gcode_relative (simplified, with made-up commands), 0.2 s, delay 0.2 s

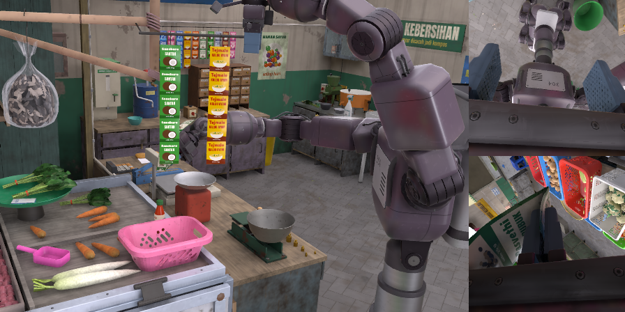R 803 -199 1197, 54 66 -53, -47 -29 -83, 2. L 526 68 1617, 0 0 -100, 0 -100 0, 94. Camera 455 1396 1727, 7 -95 -30, -99 -9 5

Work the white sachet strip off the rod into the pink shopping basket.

T1 G91 G1 X2.9 Y1.0 Z-9.5 A-6.6 B4.7 C-2.5 S0.0
